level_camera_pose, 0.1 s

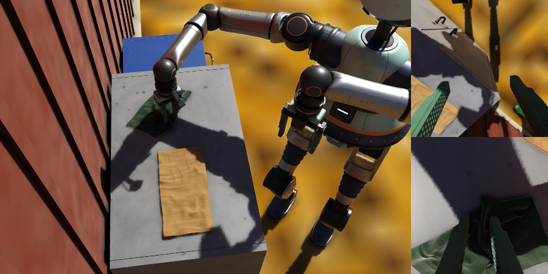R -124 1142 880, 0 100 1, -88 1 -48, 26. L 235 904 618, 0 100 0, 82 0 -58, 80. Camera 1178, 0 82 57, 100 0 0
R469786470500600501412501452026 L559726404500600500582500442080

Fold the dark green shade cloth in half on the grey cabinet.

R469785468500600501415501447026
